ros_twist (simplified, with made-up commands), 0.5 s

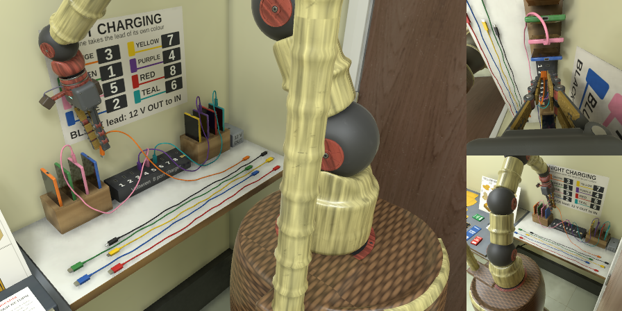R 653 109 191, 1 -21 -98, 100 0 1, 14. Base. Camera -239 533 695, 60 -62 -51, -72 -70 0

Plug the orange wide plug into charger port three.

twist: {linear: {x: 0.029, y: -0.154, z: -0.063}, angular: {x: -0.08, y: -0.07, z: -0.01}}
gripper: {position: 0.008}
cmd_vel: {linear: {x: 0.000, y: 0.000}, angular: {z: 0.000}}
